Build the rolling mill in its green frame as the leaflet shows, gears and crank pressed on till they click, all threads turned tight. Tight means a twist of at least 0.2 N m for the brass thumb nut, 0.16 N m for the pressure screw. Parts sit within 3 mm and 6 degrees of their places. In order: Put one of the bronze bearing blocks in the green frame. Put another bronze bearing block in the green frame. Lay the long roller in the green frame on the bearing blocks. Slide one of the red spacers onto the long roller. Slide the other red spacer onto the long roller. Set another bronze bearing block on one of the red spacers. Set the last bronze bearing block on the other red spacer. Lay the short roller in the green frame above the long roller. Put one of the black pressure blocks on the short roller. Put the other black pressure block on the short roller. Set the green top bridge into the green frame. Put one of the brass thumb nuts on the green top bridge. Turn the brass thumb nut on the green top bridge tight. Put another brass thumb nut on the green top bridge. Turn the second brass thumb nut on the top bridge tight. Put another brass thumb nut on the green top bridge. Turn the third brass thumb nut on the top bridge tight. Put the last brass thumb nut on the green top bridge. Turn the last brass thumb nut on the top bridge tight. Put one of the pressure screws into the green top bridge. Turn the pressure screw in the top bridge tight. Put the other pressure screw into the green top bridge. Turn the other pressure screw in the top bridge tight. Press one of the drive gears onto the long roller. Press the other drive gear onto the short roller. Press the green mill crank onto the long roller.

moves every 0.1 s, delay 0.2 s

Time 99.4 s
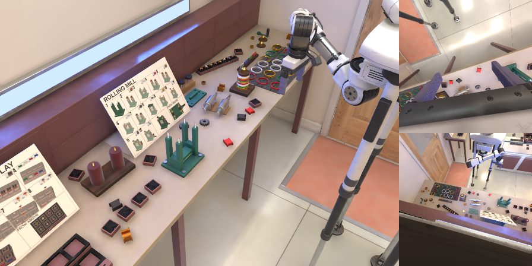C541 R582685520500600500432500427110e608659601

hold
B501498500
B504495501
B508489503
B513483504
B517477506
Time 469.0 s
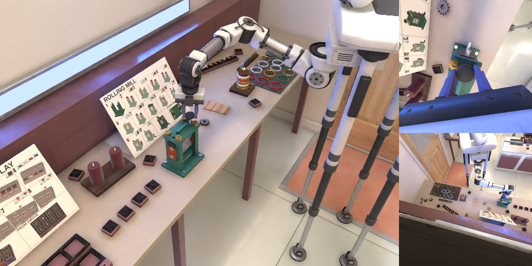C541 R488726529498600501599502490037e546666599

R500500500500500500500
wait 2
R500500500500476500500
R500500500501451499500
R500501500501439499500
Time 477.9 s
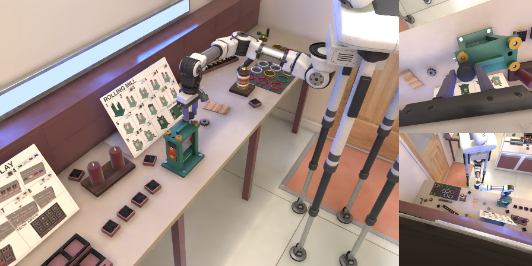C541 R489726529498600500438499422043e542683601

R500501500501443499492
R500501500501463499500
R500500500500485500500
R500499500500497500500
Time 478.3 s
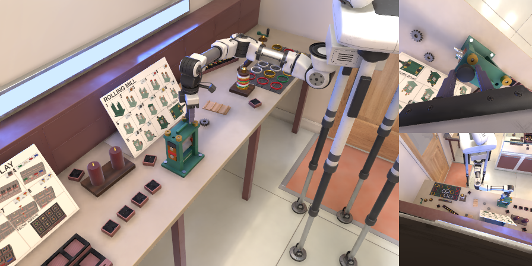C541 R489726529498600501519501402043e542685601

hold
R500500500500500500496
R500500500500504500500
R500500500500524500500
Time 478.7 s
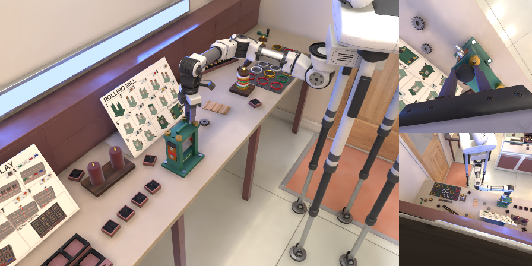C541 R488727529498600501541501409037e542685600

R500500500499547500500
R500500500499559501500
R500500500499561501500
R500500500498561501500e501499502
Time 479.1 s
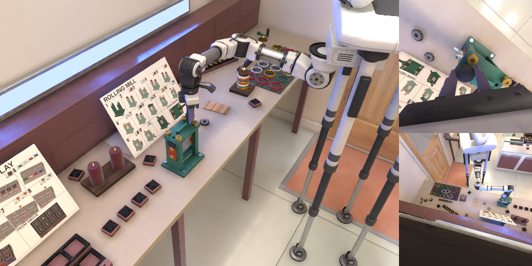C541 R488727529498600501510501400037e542684600

R500500500498562501500
R500500500498562501500
R500499500499561501500
R501499500499561501500
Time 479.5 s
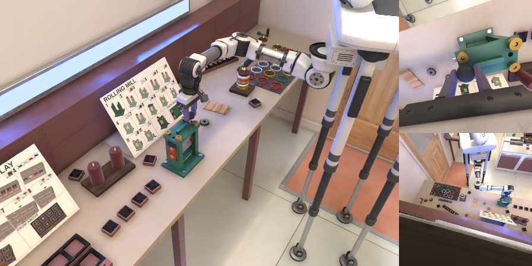C541 R488727528498600501430499428037e542683600

R501499501499562501500
R501499501498562501500
R501499501499561501500
R501499501499561501500
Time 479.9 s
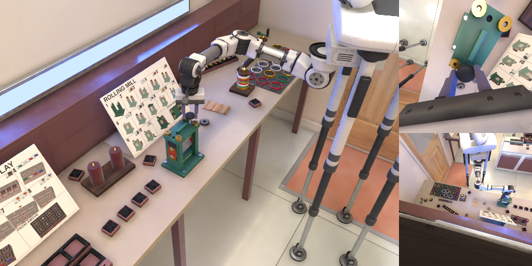C541 R488727528498600501400498508037e543681600

R501499500500561500500
R502499500499561500500e501495500
R502499500499561500500
R502499500499562500500
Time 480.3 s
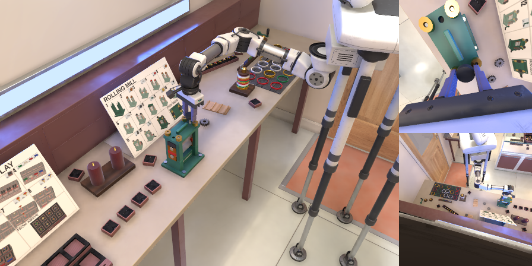C541 R488727528498600500442498581037e543677601

R502499500499562500500
R502499500499561500500
R502499500498561500500
R502499500498561500500
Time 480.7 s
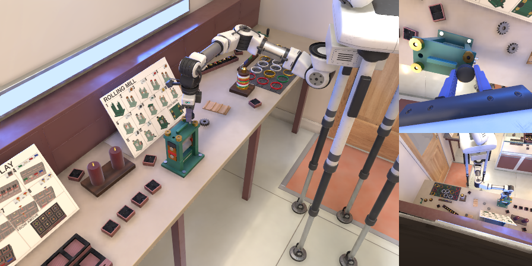C541 R488727529498600501514499599037e544675600

R502499499498561501500
R501499499499561501500
R501499499499558500510
R501499499499537500506
